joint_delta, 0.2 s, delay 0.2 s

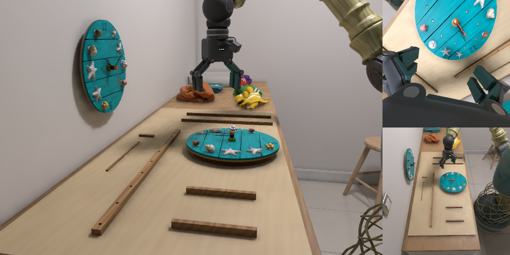R joints 153 30 29 115 -44 -60 114, 642 -192 171, 0 0 -100, 95 32 0, 112. Torso joints 473. Base. Camera 775 709 317, -6 -96 -28, -100 6 -1

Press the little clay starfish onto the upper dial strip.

done
